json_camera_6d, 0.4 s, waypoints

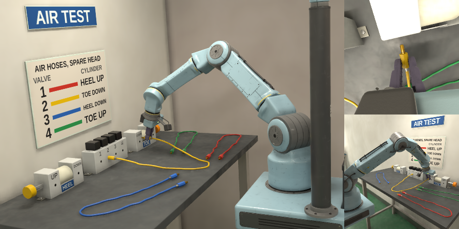R -102 94 1895, -19 90 39, 44 -28 85, 13. Base. Camera 1346, -7 -98 -20
{"arm": {"position": [-0.102, 0.094, 1.895], "rotation": [-0.879, -0.332, 0.342, 0.439, -0.283, 0.853], "gripper": 0.013}, "base": [0.000, 0.000, 0.000]}

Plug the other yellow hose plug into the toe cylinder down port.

{"arm": {"position": [-0.105, 0.110, 1.904], "rotation": [-0.879, -0.333, 0.342, 0.439, -0.283, 0.853], "gripper": 0.000}, "base": [0.000, 0.000, 0.000]}
